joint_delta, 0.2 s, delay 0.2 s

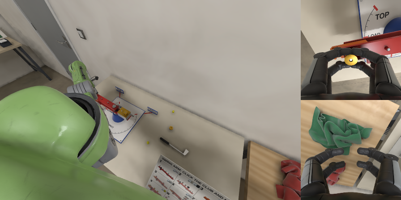R joints 72 -3 84 18 137 123 -43, 227 -643 196, 0 0 -100, -31 95 0, 28, tips 18 -22 130, 18 22 130, -18 22 130, -18 -22 130. L joints 62 53 18 16 33 -105 46, 365 733 162, 0 0 -100, -26 -97 0, 0, tips 19 6 129, 18 -6 129, -18 -6 129, -18 6 129. Torso joints 807. Base. Camera 97 40 846, 52 31 -79, 51 -86 0

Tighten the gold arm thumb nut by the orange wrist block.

R500501499500500500500501t500500500i500501500m500500500r500500500 L500502463556515470002500t500492496i500513493m500513492r500487493 B500500500
